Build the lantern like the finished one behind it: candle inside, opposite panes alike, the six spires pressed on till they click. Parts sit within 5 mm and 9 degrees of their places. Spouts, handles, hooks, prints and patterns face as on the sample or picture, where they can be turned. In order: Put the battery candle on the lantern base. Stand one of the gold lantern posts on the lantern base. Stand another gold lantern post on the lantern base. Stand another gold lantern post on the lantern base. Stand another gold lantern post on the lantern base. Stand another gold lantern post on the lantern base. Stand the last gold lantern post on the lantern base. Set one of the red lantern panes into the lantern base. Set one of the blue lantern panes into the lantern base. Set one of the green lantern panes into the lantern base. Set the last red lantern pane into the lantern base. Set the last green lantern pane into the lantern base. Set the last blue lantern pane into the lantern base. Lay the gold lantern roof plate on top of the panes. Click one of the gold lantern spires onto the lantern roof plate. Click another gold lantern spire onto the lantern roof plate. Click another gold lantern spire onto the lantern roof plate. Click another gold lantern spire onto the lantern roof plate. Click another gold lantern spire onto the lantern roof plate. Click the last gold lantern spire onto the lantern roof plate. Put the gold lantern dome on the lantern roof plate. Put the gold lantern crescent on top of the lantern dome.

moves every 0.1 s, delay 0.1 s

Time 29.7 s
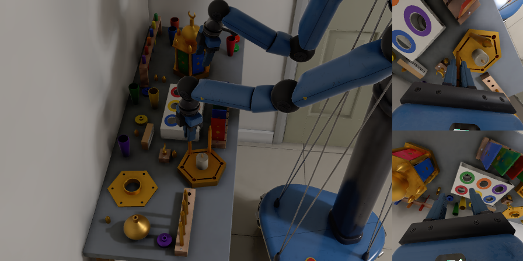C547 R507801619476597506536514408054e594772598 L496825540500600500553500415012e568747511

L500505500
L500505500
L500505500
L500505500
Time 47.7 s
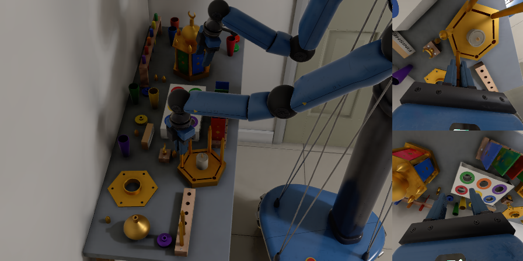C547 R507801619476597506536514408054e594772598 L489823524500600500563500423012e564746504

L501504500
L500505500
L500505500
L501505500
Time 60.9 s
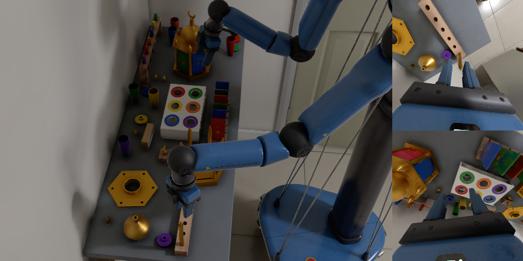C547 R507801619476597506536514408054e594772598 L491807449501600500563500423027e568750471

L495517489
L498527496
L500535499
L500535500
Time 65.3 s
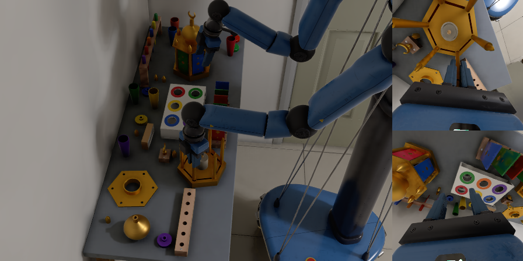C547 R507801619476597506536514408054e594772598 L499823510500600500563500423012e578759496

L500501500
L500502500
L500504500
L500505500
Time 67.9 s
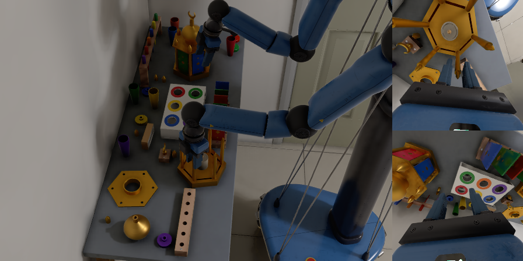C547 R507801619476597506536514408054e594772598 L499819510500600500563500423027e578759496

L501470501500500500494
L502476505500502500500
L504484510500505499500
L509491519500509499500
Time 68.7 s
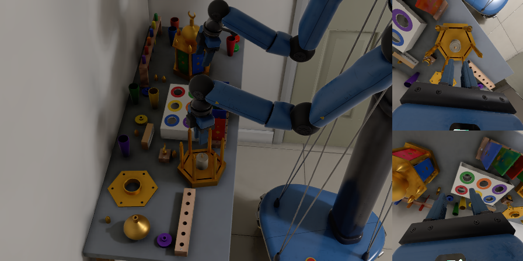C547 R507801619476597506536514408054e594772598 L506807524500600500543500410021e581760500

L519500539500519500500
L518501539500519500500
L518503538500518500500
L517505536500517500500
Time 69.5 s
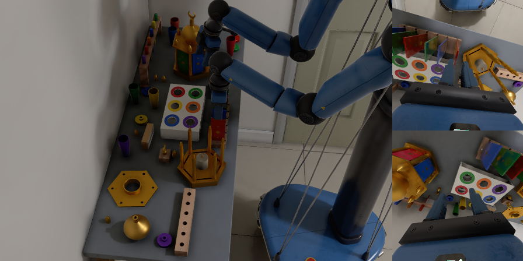C547 R507801619476597506536514408054e594772598 L521811554500600500493500400021e588761511

L502510503
L500505500
hold
hold
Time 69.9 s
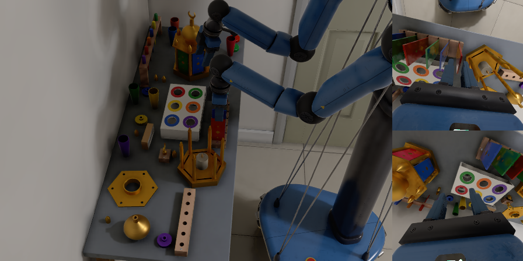C547 R507801619476597506536514408054e594772598 L521815556500600500490500400021e588761512

L500500500
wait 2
L499504499
L499509499
L499517499
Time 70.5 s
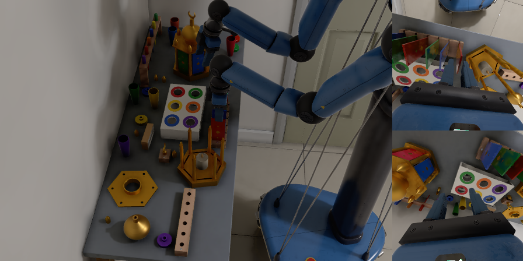C547 R507801619476597506536514408054e594772598 L521816556500600500490500400021e588761512

L499523499
L500524500
L500521500
L500515500
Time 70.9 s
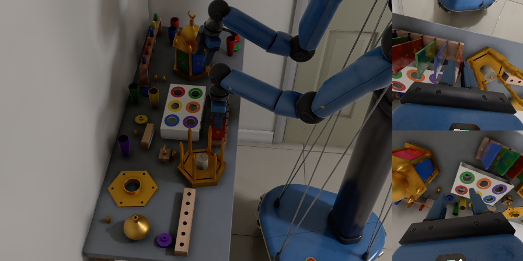C547 R507801619476597506536514408054e594772598 L521826555501600500490500400021e587760512

L500508500
L500503500
hold
hold
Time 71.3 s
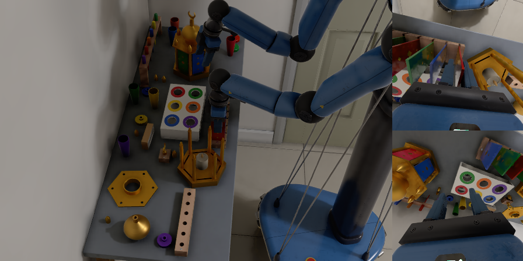C547 R507801619476597506536514408054e594772598 L521830555500600500490500400021e587760513

L501500500500500500479
hold
hold
hold
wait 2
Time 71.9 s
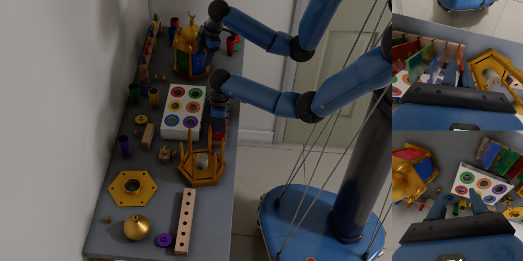C547 R507801619476597506536514408054e594772598 L521830555500600500490500400008e587760512

hold
hold
L500493500
L500487500
L500482499
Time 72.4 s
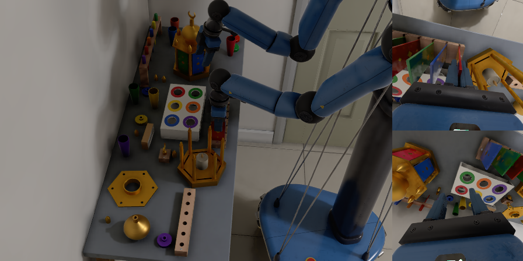C547 R507801619476597506536514408054e594772598 L521828555500600500490500400008e588761512

L502480497500499500500
L506481491500498498500
L511483483500496496500
L518485471500493494500
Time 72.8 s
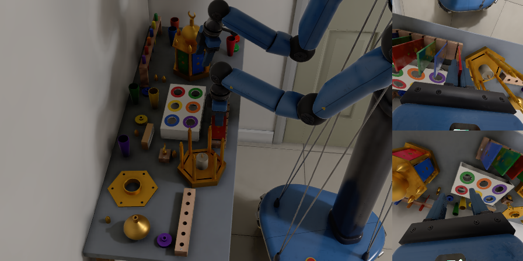C547 R507801619476597506536514408054e594772598 L523820552502600500493500400008e590762509

L523486462500490492500
L523488457499489492500
L519492455499491493500
L509497456499493496500
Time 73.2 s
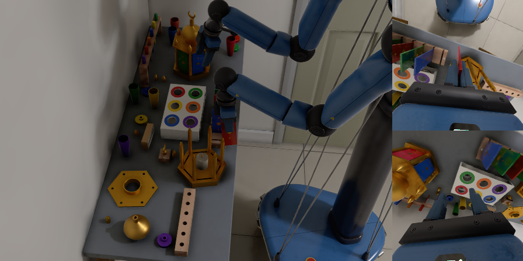C547 R507801619476597506536514408054e594772598 L532814536512599501507500400008e597767500

L498500456499495499500
L488500454498497502500
L482500454498499504500
L478500460499500505500
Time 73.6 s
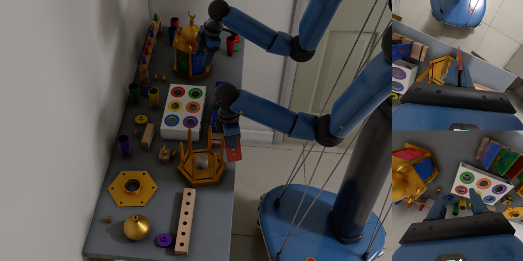C547 R507801619476597506536514408054e594772598 L531813518513599501514499401008e599768495

L475500469499501505500
L470501481499501506500
L466503491500501506500
L470505499500501504500
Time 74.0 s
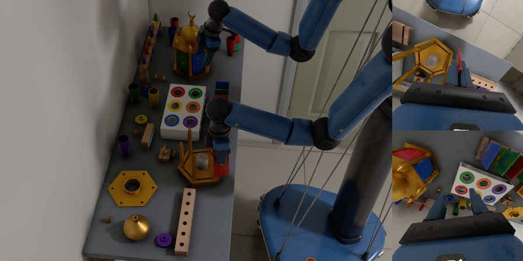C547 R507801619476597506536514408054e594772598 L520814504506600500513499401008e594767492

L476506506500501503500
L485507511500500503500
L493509513
L498512513
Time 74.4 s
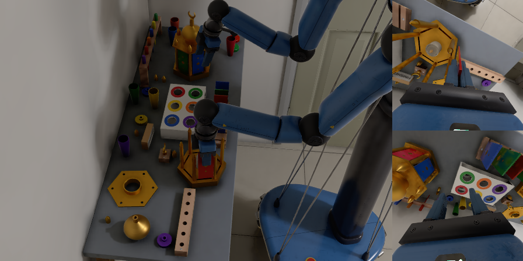C547 R506802619476597506536514408054e594772598 L509817506501600500512500401008e587764494

L500513510
L500512506
L500509503
L500504501
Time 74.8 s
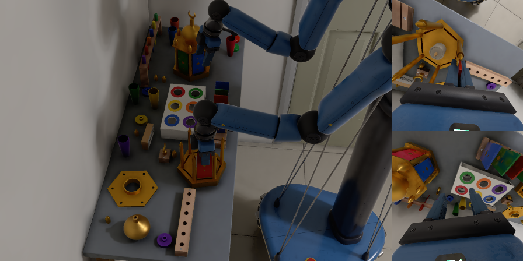C547 R507801619476597506536514408054e594772598 L508822510500600500512500401008e586763495

L500501500
hold
hold
hold
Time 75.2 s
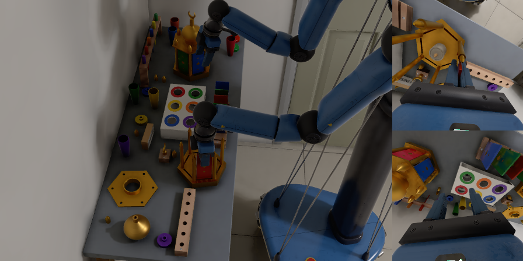C547 R507801619476597506536514408054e594772598 L508824511500600500512500401008e586763495

L500500500
L500502500
L501503500
L501504500
L500505500
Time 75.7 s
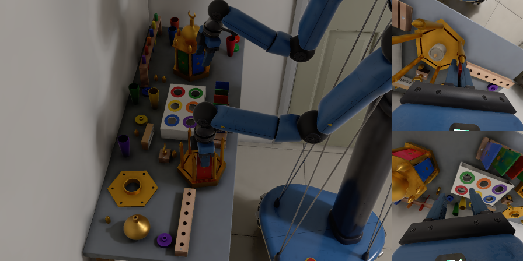C547 R507801619476597506536514408054e594772598 L508825511500600500512500401008e586763495

L500505499
L500505499
L501505500
L500505500
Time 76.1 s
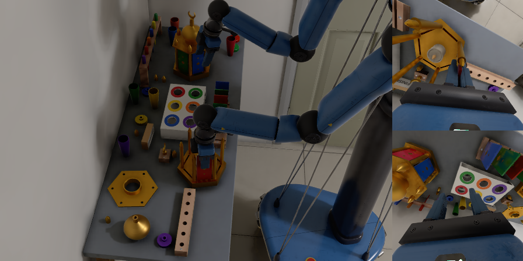C547 R507801619476597506536514408054e594772598 L508827510500600500512500401008e586763495

L500505500
L500505500
L500504500
hold
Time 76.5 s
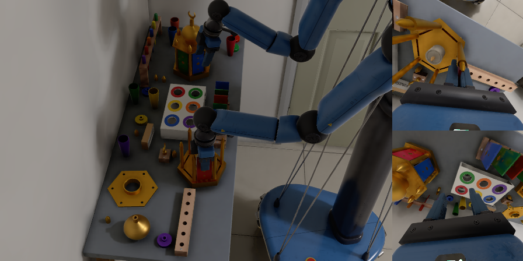C547 R507801619476597506536514408054e594772598 L508829510500600500512500401008e586763495

hold
L500501500500500500513
hold
hold
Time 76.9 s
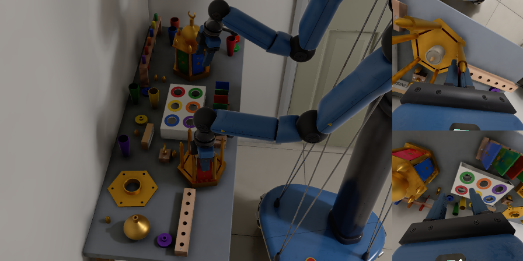C547 R507801619476597506536514408054e594772598 L508830510500600500512500401008e586763495

hold
hold
L501499500
hold
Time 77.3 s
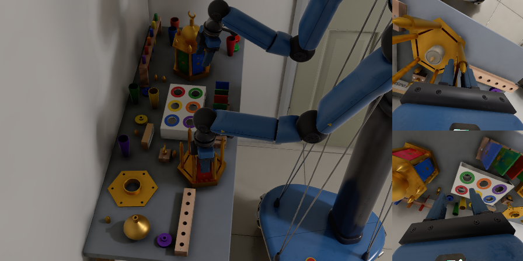C547 R507801619476597506536514408054e594772598 L508830510500600500512500401021e586763495

hold
hold
L500493500
L500485500
L500475500
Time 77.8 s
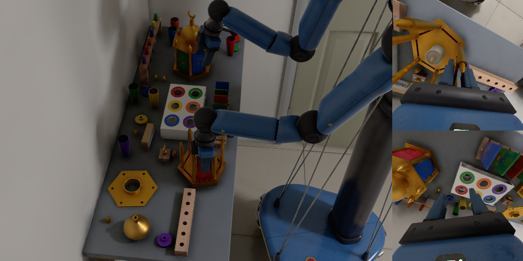C547 R507801619476597506536514408054e594772598 L508828510500600500512500401021e586763495

L500468500
L500469502500501500500
L501475506
L501482516500502500500
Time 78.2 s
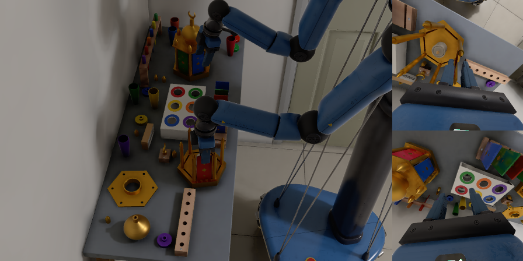C547 R507801619476597506536514408054e594772598 L508817511500600500512500401021e586763495

L503486526500503500500
L508489538500505500500
L513491548500506500500
L515492552500506500500
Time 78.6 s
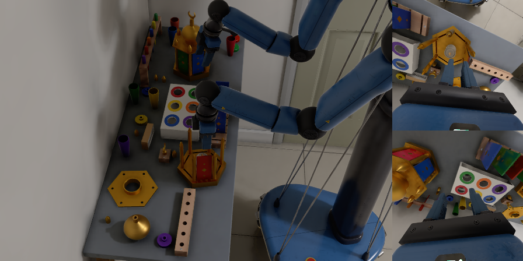C547 R507801619476597506536514408054e594772598 L511809525500600500506500400021e586763501

L515495552500506499500
L515500551500507499500
L514503551501507500500
L513506547501506500500
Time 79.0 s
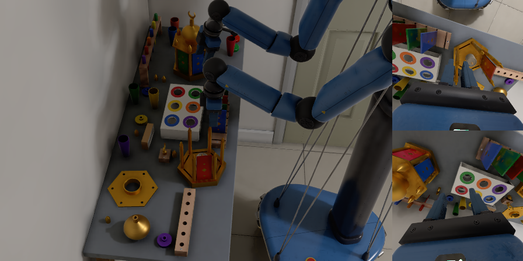C547 R507801619476597506536514408054e594772598 L517808545500600499497499400021e586761508

L511508540501505500500
L508511529500503500500
L505515520500502501500
L502522510
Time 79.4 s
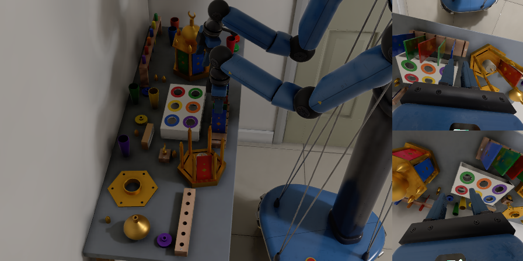C547 R507801619476597506536514408054e594772598 L521812562500600499490499401021e586758516

L500528502
L500530500501500500500
L500528500
L500520500
